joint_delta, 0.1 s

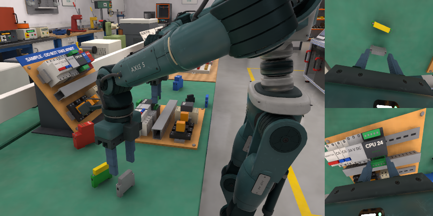R joints 70 17 -95 96 70 -82 83, 393 -11 100, -1 -1 -100, -2 -100 1, 39. L joints 55 75 -83 103 74 -66 13, 376 398 77, -1 0 -100, -32 -95 0, 51. Torso joints 492. Base. Camera 171 865 420, 21 -91 -37, -98 -22 0

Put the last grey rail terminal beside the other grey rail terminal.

R497500499498497503498491 L500500500500500500500499 B500500500
